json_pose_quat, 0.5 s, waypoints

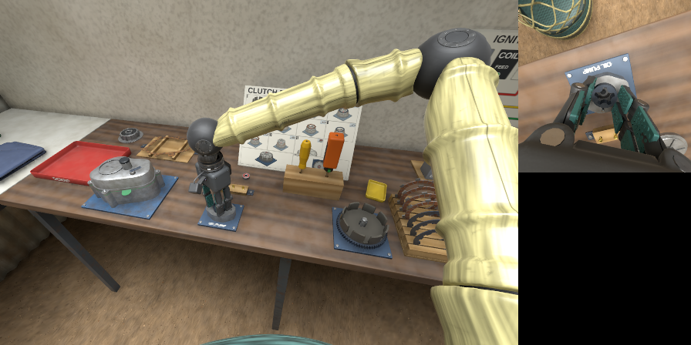R 595 63 60, 1 -1 -100, 77 64 0, 38. Base. Camera 134 -9 571, 75 -8 -65, -11 -99 0
{"arm": {"position": [0.595, 0.063, 0.060], "rotation": [0.004, 0.427, 0.904, -0.001], "gripper": 0.038}, "base": [0.000, 0.000, 0.000]}

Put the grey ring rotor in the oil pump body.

{"arm": {"position": [0.595, 0.062, 0.056], "gripper": 0.028}}
